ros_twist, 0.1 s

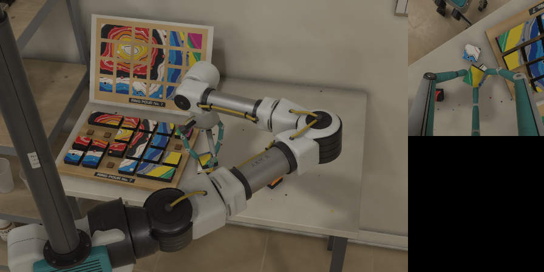R 462 -388 83, -1 0 -100, 100 4 -1, 51, tips 0 -31 199, 28 16 199, -28 15 199. Base. Camera -718 -135 1356, 70 -15 -70, -26 -96 -6

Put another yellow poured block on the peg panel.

twist: {linear: {x: 0.123, y: 0.067, z: 0.007}, angular: {x: 0.00, y: 0.01, z: 1.18}}
gripper: {position: 0.036}
thumb: {thumb_x: 0.000, thumb_y: 0.000, thumb_z: 0.000}
index: {index_x: 0.000, index_y: 0.000, index_z: 0.000}
middle: {middle_x: -0.001, middle_y: 0.011, middle_z: 0.000}
cmd_vel: {linear: {x: 0.000, y: 0.000}, angular: {z: 0.00}}
